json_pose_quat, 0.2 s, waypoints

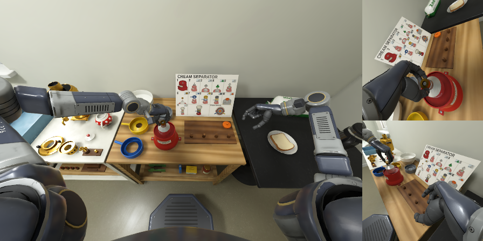R 471 -343 233, -30 49 -82, 85 52 0, 32, tips 15 14 124, 15 79 125, 6 44 74, -10 40 66, -21 39 60. L 506 98 190, 1 1 -100, -63 78 0, 22, tips 15 -26 124, 24 -64 126, 6 -63 125, -10 -42 56, -22 -42 51. Base. Head 0 52. Camera 110 -2 714, 61 0 -79, 0 -100 0
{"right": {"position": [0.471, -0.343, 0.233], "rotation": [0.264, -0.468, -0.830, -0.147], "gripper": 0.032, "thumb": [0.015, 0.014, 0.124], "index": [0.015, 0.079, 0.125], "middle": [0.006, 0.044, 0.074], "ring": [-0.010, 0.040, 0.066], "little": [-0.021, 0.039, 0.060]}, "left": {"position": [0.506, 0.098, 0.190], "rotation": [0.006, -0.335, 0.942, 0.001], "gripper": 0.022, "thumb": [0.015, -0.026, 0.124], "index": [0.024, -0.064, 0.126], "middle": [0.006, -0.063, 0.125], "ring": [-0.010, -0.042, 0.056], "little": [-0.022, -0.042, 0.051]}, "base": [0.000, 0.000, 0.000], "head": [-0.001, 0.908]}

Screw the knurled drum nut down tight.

{"right": {"gripper": 0.031, "ring": [-0.010, 0.040, 0.065], "little": [-0.021, 0.039, 0.059]}, "left": {"position": [0.506, 0.099, 0.189], "rotation": [0.003, -0.132, 0.991, 0.002], "gripper": 0.007, "thumb": [0.016, -0.036, 0.123], "index": [0.023, -0.055, 0.123], "middle": [0.006, -0.059, 0.123]}, "head": [0.002, 0.908]}
